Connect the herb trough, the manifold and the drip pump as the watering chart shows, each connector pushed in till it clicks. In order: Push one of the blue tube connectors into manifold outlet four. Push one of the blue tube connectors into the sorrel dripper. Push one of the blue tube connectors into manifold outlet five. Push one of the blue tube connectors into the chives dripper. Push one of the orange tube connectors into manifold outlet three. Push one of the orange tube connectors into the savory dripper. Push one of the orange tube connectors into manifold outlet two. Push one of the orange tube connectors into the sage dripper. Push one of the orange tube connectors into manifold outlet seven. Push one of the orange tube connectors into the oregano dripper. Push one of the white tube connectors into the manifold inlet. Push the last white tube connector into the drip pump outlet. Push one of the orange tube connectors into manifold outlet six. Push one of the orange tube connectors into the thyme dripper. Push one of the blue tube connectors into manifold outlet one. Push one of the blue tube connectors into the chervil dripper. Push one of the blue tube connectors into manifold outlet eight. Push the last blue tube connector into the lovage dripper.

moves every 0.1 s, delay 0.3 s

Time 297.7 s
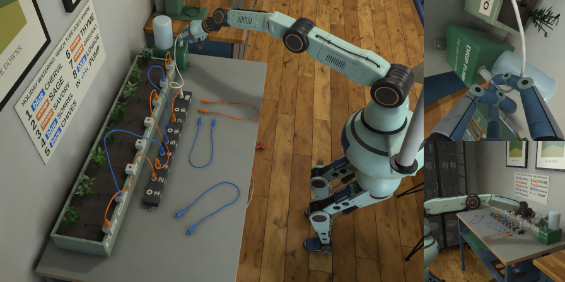C551 R469770629425561526445421525013t500527603i508502642m492502643e586719562

R499511500
R499515500
R499517500t500500498
R499519500t500500499m513493492
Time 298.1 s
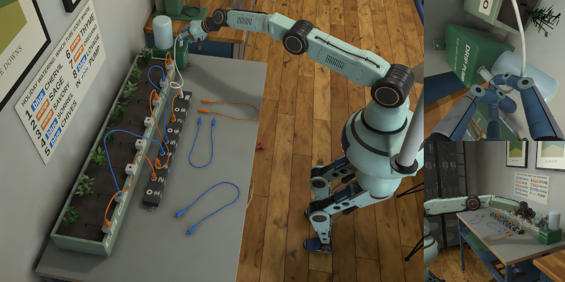C551 R469770629425560526445420525012t500526603i508502641m492503642e586721562

R499518500i487493492
R500517499t500500501i487493492m513492492
R500514499t500500502
R500506499
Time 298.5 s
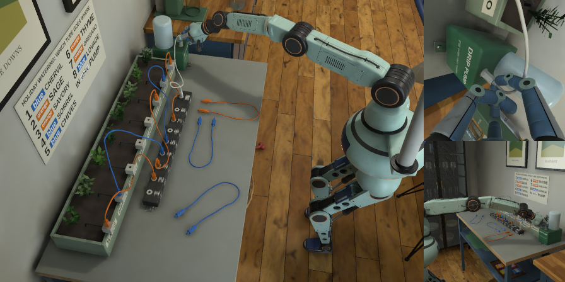C551 R468773629424560527446420525015t500527602i508506642m492506642e586724563

R500497499
R500497499
R500499499t500500498
Ri487496492m514495492
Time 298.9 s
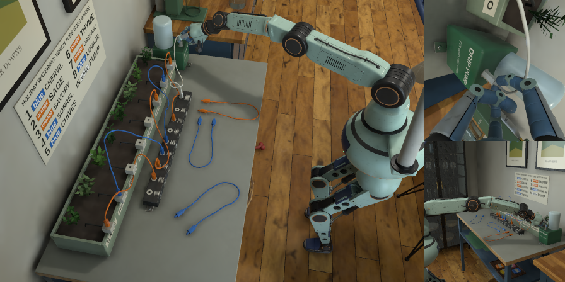C551 R469773629424560527446420525016t500527604i509507642m492507642e586723563

hold
Rt500499503i504503500m497502500
Ri506504499m494504499
Rt500499503i506504499m493503499
